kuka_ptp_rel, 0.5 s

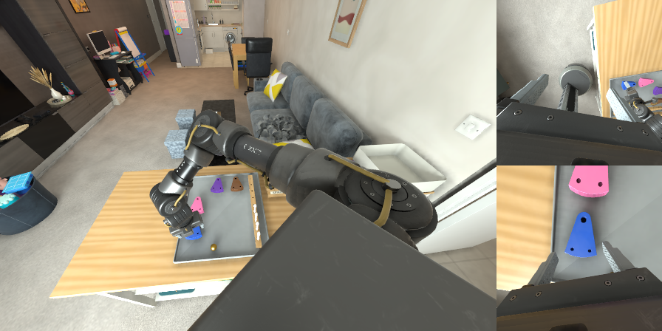R joints 86 4 -129 93 -54 -16 -163, 496 -100 62, 17 -6 -98, -32 -95 0, 84. L joints 137 40 -125 120 -71 29 -170, 450 300 429, 0 0 -100, 44 -90 0, 110. Torso joints 917. Base. Head -45 45. Camera 108 -57 755, 50 -50 -71, -71 -71 0

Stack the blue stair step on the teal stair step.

R: PTP_REL {A1 -4.10, A2 -0.98, A3 -1.69, A4 -5.09, A5 2.79, A6 -0.91, A7 -2.97}
L: PTP_REL {A1 0.02, A2 0.02, A3 0.01, A4 0.07, A5 0.01, A6 -0.02, A7 0.06}
